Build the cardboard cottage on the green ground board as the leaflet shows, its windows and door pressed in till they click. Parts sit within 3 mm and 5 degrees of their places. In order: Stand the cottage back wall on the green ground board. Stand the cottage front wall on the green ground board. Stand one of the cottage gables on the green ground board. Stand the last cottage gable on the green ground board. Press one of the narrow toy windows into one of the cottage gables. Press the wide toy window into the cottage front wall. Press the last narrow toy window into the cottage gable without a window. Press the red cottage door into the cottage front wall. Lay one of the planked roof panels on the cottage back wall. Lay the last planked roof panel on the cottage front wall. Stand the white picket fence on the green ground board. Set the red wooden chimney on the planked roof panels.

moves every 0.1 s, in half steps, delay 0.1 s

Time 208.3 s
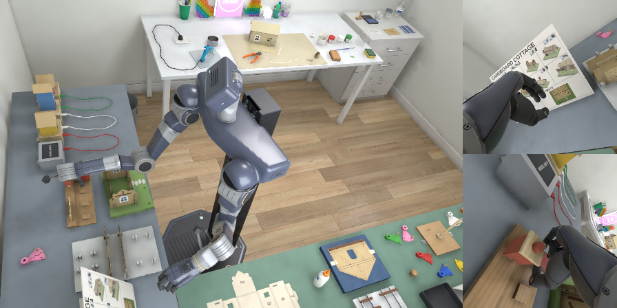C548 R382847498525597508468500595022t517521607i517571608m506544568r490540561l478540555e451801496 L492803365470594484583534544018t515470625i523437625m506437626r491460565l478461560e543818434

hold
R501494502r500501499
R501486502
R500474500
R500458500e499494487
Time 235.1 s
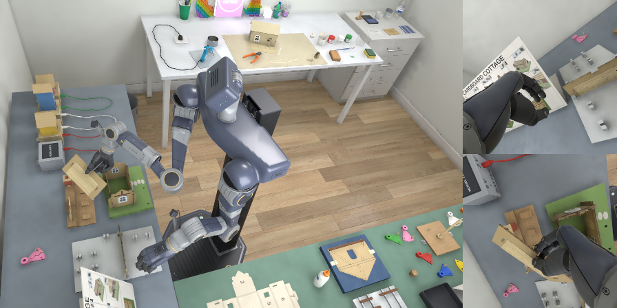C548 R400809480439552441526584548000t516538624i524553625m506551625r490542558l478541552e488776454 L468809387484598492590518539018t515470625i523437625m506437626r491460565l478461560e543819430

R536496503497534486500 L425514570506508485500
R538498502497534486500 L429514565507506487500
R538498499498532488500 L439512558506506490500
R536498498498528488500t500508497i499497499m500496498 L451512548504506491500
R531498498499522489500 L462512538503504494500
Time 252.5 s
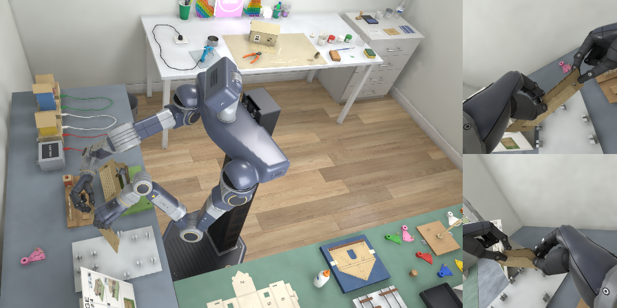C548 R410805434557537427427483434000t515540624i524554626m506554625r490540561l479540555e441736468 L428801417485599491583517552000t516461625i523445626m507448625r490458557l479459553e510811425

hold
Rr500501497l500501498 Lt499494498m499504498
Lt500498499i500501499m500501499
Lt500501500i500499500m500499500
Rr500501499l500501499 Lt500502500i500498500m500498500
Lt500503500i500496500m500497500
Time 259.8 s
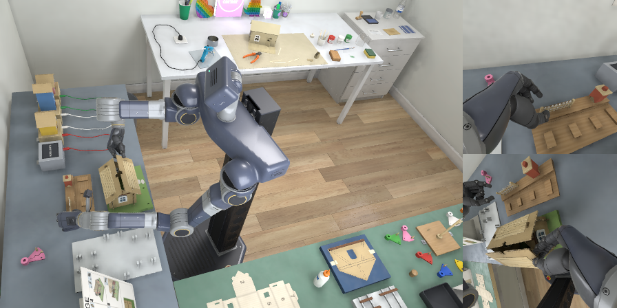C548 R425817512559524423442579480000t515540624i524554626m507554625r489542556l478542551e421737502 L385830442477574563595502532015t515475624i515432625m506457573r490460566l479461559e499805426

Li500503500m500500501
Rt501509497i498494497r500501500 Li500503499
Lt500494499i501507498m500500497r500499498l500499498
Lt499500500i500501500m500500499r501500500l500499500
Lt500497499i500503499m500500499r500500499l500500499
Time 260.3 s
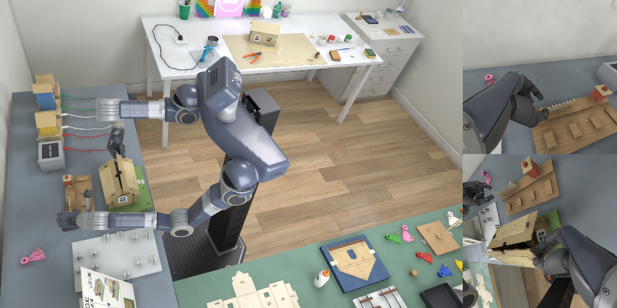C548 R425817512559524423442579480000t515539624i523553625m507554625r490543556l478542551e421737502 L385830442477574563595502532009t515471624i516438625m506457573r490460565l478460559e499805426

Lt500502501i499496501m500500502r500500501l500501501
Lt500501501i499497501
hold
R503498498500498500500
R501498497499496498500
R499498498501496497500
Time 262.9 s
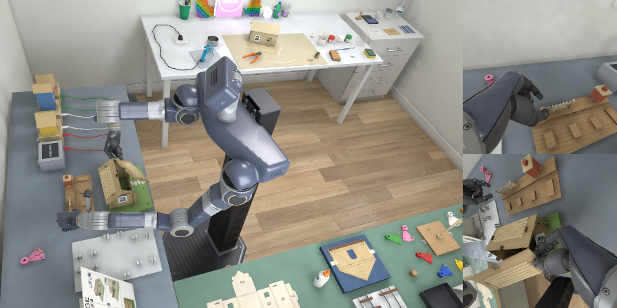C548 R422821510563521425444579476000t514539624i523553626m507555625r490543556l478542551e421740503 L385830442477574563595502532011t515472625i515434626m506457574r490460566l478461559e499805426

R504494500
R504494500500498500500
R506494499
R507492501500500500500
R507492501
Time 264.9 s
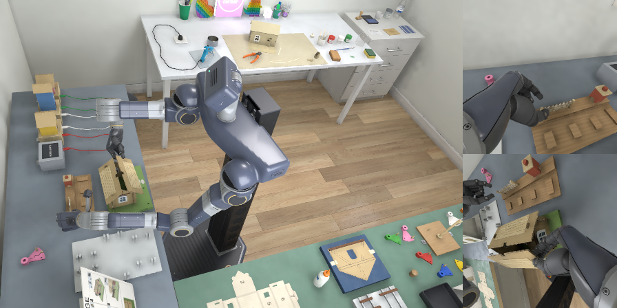C548 R424818511560521423444580478000t514539624i523553626m507554625r490543556l478542551e421738503 L385830442477574563595502532011t515472625i515434626m506457574r490460566l478461559e499805426

R503500501501508497500
R502498499501506497500
R502498499500504500500
hold
hold
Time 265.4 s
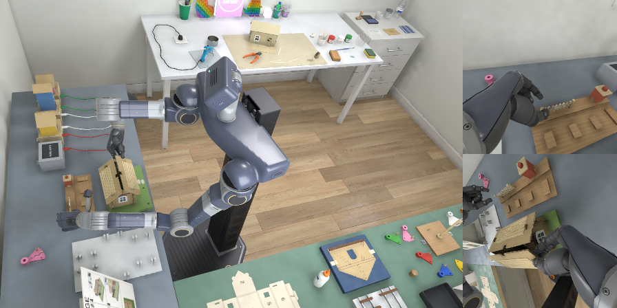C548 R424818511557521420444581481000t514539624i523553626m507554625r490543556l478542551e421737503 L385830442477574563595502532011t515472625i515434626m506457574r490460566l478461559e499805426

R504498500
R506498499502502499500
hold
R503498501503502501500
R503498498
R505498497501502502500
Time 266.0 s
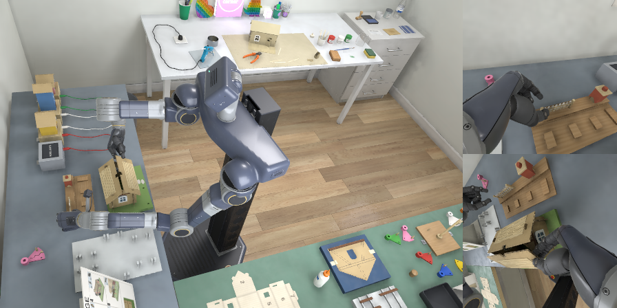C548 R424818511555522420444581484000t514539624i523553626m507554625r490543556l478542551e421737502 L385830442477574563595502532011t515472625i515434626m506457574r490460566l478461559e499805426

R503498498501502502500
hold
R501498502503502501500
R503498501
hold
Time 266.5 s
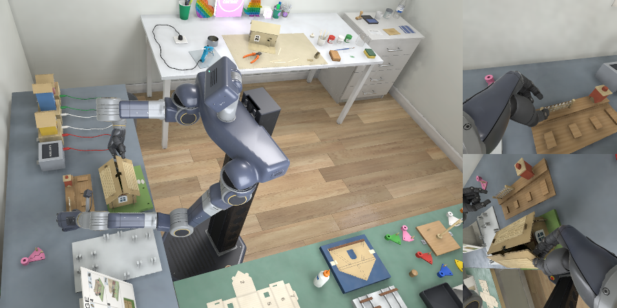C548 R425818511554524419443581486000t514539624i523553626m507554625r490543556l478542551e421736502 L385830442477574563595502532011t515472625i515434626m506457574r490460566l478461559e499805426

hold
hold
R502500499
R499502498
R499502498
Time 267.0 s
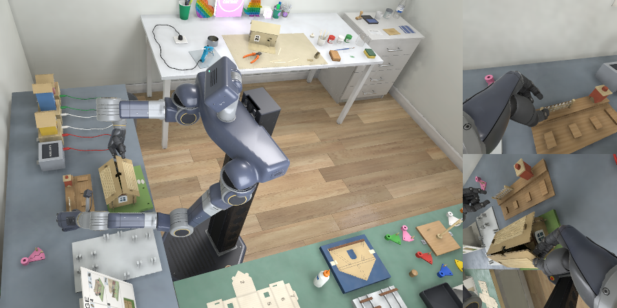C548 R425818511554524419443581486000t514539624i523553626m507554625r490543556l478542551e421736502 L385830442477574563595502532011t515472625i515434626m506457574r490460566l478461559e499805426

R499502498
R499502498498498501500
R501502497
R501502497
R499502498499500498500
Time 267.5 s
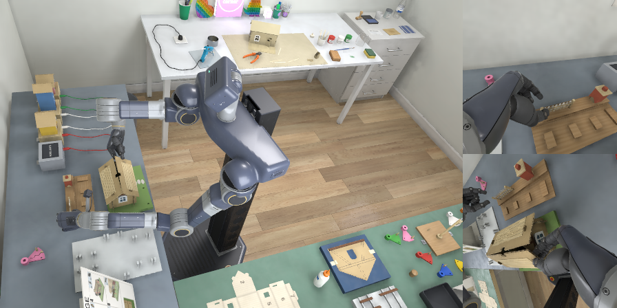C548 R424819511555523419443581485000t514539624i523553626m507554625r490543556l478542551e421737502 L385830442477574563595502532011t515472625i515434626m506457574r490460566l478461559e499805426

hold
hold
hold
R502502499498498501500
R499504498497496499500
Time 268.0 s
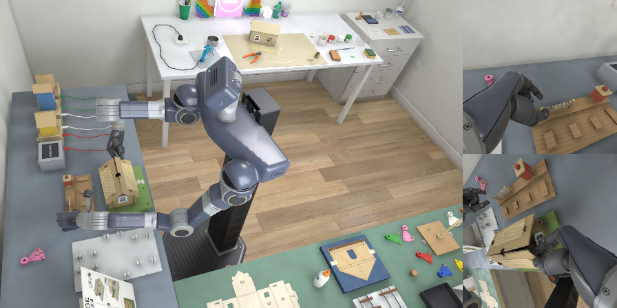C548 R423820511555522420444581484000t514539624i523553626m507554625r490543556l478542551e421738503 L385830442477574563595502532011t515472625i515434626m506457574r490460566l478461559e499805426

R496504498
R498504497497498499500
R499504498
R499502498497498499500
hold
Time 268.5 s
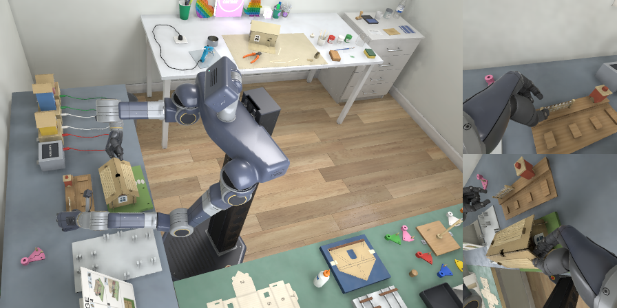C548 R422821510557519420445581480000t514539624i523553626m507554625r490543556l478542551e420740504 L385830442477574563595502532011t515472625i515434626m506457574r490460566l478461559e499805426

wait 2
Rt501505498i500498499m500498499
Rt500499500i500499500m500499500
Rt500498500i500501500m500502500
Rt500498500i500503500m500503500
Rt500497500i500505500m500505500
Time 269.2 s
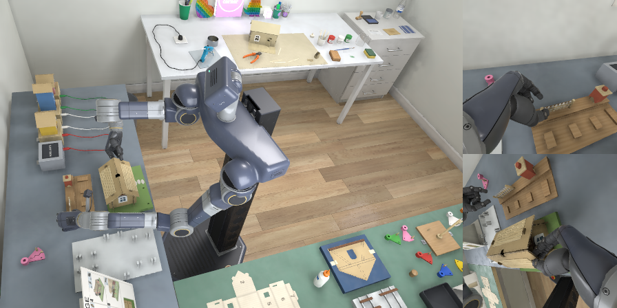C548 R422821510557519420445581480003t514537624i523554626m507556625r490543556l478542551e420740504 L385830442477574563595502532011t515472625i515434626m506457574r490460566l478461559e499805426

Rt500494500i500509500m500506500r500499502l500499501
Rt501495500i500507500r500500504l501498505
Rr500499505l501499504
Rr500499503l501498504
Rr500497504l501499504
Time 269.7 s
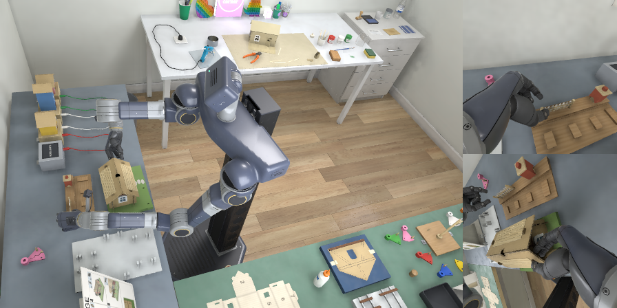C548 R422821510557519420445581480016t515531624i523563626m507562625r490542561l478540555e420740504 L385830442477574563595502532011t515472625i515434626m506457574r490460566l478461559e499805426

Rl500500504
Rr500499503
Rr500500502
Rl501500501
Rr500500501
R497498506 L504506500
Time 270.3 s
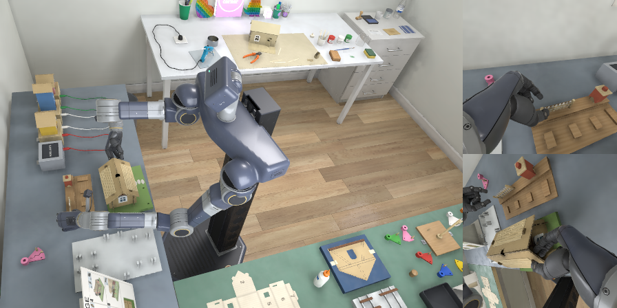C548 R422821510557519420445581480016t515531624i523563626m507562625r490540565l479539560e420740504 L385830442477574563595502532011t515472625i515434626m506457574r490460566l478461559e499805426

R487494521 L503518498
R479484535 L502526499
R473472541 L502524499
R472464536501500502500t500492500i500508500m500509501 L503520501502500499500
R478462526504500502500t500485500i500515500m500516501 L503514501
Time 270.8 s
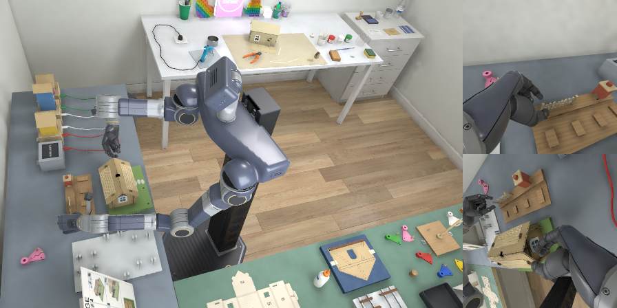C548 R416816519557519420445581480020t515529624i523564626m507564625r490540566l479539560e419738510 L385836442477574563595502532011t515472625i515434626m506457574r490460566l478461559e500805426

R483468510507500505500t500487500m500514500 L502506499
R483480494512498509500 L503502498
R482490480519498512500 L503502498t500494500i501506500
R482498476522498515500
R481502470523496517500 Lt500494500i501506500
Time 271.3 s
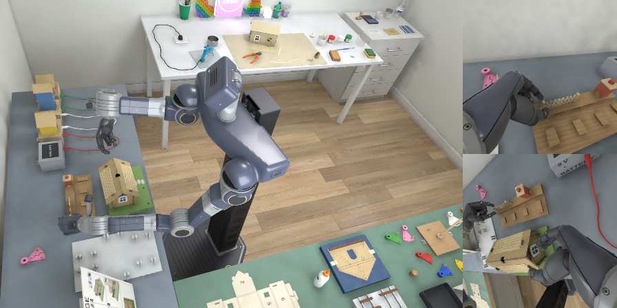C548 R410812517556535425438578490046t515516624i523578626m507578625r490540566l479539560e422732502 L385838442477574563595502532005t515468625i516439626m506457574r490460566l478461559e500805426

R479504463527496519500 Lt500495500i500506500
R478506462528496521500 Lt500495500i500506500
R477506460529494523500 Lt500495500i501506500
R476506461531494522500 Lt500494499i501506499
R476506461529494523500 Lt500496498i501505498m500500499
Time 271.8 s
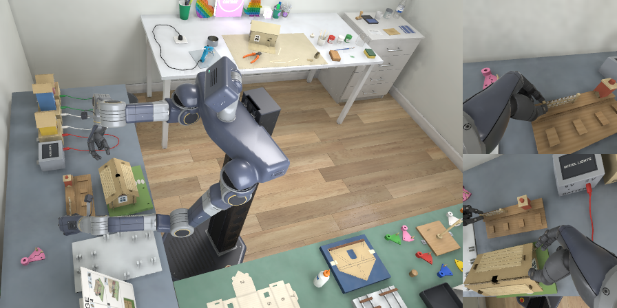C548 R403815508550563441425565506046t515516624i523578626m507578625r490540566l479539560e431727483 L385838442477574563595502532000t515463625i516445627m506457574r490460566l478461559e500805426

R476506461527492524500 Lt500494497i501507497m500500497r500500497l501499498
R474506462527492524500 Ll501499497
R474504462526492522500 Lm500500497r500500497
R472504463526490522500 Lm500500497r500500497l500500498
R472506463525488525500 Li501505498m500500497r500500497l500500498
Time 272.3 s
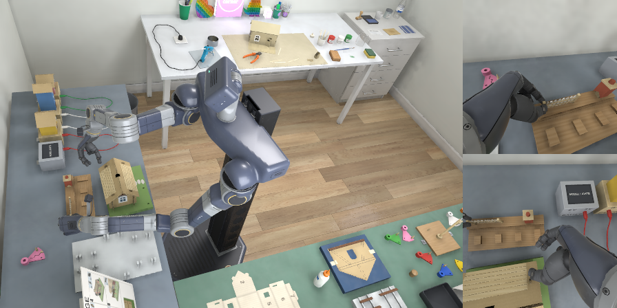C548 R394818499538585463412545514046t515516624i523578626m507578625r490540566l479539560e445727467 L385838442477574563595502532000t515463624i516446626m506456570r490460562l479460556e500805426

R470506464524486526500
R471506466523484524500 Lt501494498m500500497r500499498l500499498
R470504467521484525500
R467504470520482523500
R466502473517478522500
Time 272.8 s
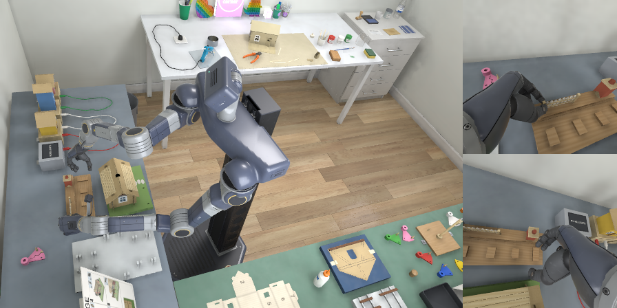C548 R385820490521597487403522507046t515516624i523578626m507578625r490540566l479539560e456732457 L385838442477574563595502532000t515462624i517445625m506456567r490459559l478460553e500805426

R465502479515474522500
R465500483512472521500
R468498488508472518500
R471496493503474514500
R477498499501476511500
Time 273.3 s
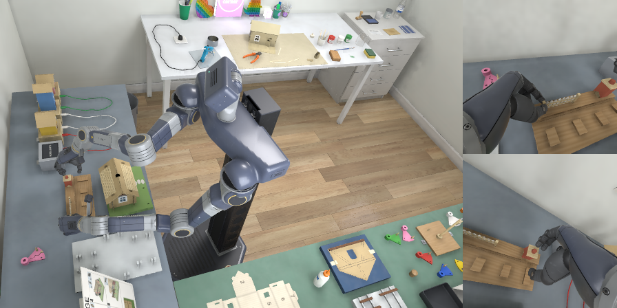C548 R375820487505600500402505483046t515516624i523578626m507578625r490540566l479539560e457738456 L385838442477574563595502532000t515462624i517445625m506456566r490459559l478460553e500805426

R482500501499478507500
R485512502498482505500
R488532502498486505500
R494534501499490503500
R498516501
